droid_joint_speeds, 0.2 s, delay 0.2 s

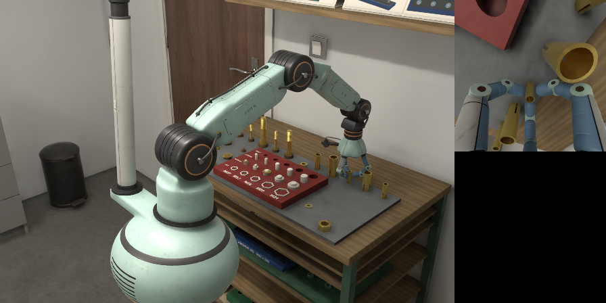R joints 4 58 65 1 51 -5, 635 -43 860, 1 0 -100, 100 0 1, 22, tips 0 -19 132, 16 10 133, -17 9 132. Torso joints 310. Base. Camera -627 -891 1681, 58 69 -44, 76 -65 -3

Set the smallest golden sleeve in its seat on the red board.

[0.00, 0.00, 0.00, 0.00, 0.00, 0.00, 0.94, 0.000, 0.006, 0.000, -0.012, -0.004, 0.000, 0.012, -0.006, 0.000, 0.000, 0.000, 0.000, 0.00]
